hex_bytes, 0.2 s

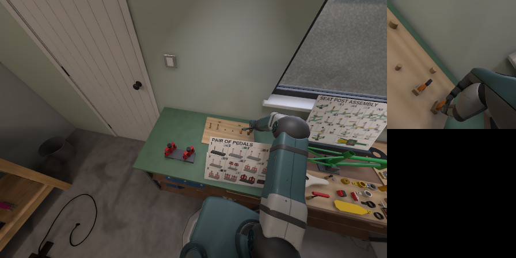R 442 798 610, 13 99 1, 20 -4 98, 2, tips 15 35 124, 16 59 125, 6 44 69. Base. Head 25 52. Camera 858, 0 79 62, 100 0 0

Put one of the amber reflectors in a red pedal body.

800800800800800800FFF8008008008008008008008027F3800800800800800
